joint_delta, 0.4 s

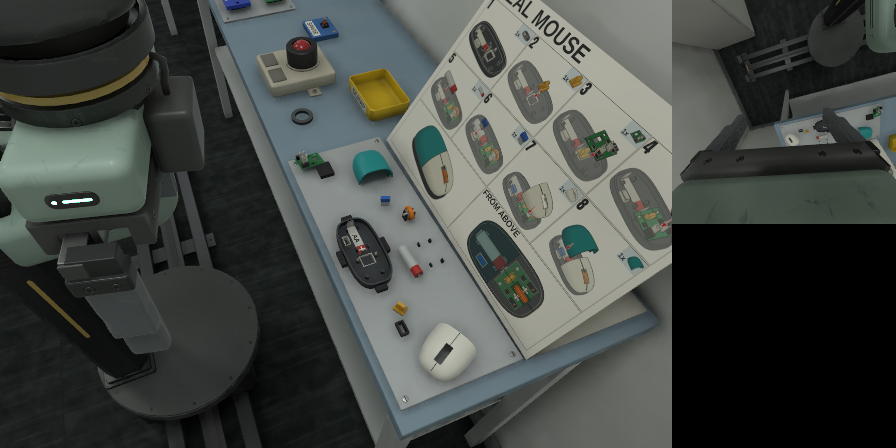R joints 79 4 6 101 -4 74 -61, 144 -411 312, -6 -3 -100, 21 98 -5, 110. Torso joints 487. Camera 188 -604 558, 23 55 -80, 92 -38 1

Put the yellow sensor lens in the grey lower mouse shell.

R422559542513437467563465
